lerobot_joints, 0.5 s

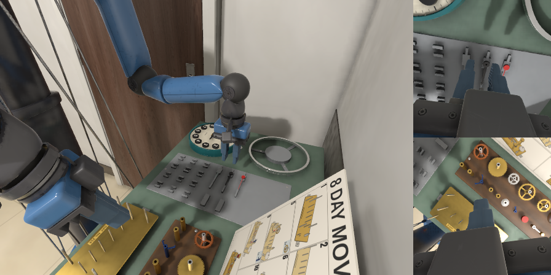R joints 21 -20 140 25 -105 -53, 345 -219 189, 34 31 -89, 67 -74 0, 0. L joints -13 6 96 0 -102 94, 464 127 66, 0 1 -100, 99 -15 0, 24. Torso joints 792. Base. Camera 544 -371 477, -25 79 -56, 96 29 -2
{"right_j1.pos": 20.6, "right_j2.pos": -20.3, "right_j3.pos": 140.0, "right_j4.pos": 24.7, "right_j5.pos": -105.0, "right_j6.pos": -53.1, "right_grip.pos": 0, "left_j1.pos": -13.2, "left_j2.pos": 6.2, "left_j3.pos": 95.7, "left_j4.pos": -0.3, "left_j5.pos": -102.2, "left_j6.pos": 94.4, "left_grip.pos": 26, "t1.pos": 792.1, "forward.pos": 0.0, "left.pos": 0.0, "turn_left.pos": 0.0}

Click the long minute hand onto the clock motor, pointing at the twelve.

{"right_j1.pos": 20.7, "right_j2.pos": -20.3, "right_j3.pos": 139.9, "right_j4.pos": 24.8, "right_j5.pos": -105.1, "right_j6.pos": -53.2, "right_grip.pos": 0, "left_j1.pos": -14.9, "left_j2.pos": 8.1, "left_j3.pos": 90.5, "left_j4.pos": 0.0, "left_j5.pos": -98.6, "left_j6.pos": 96.3, "left_grip.pos": 26, "t1.pos": 792.1, "forward.pos": -0.2, "left.pos": -0.1, "turn_left.pos": 0.0}
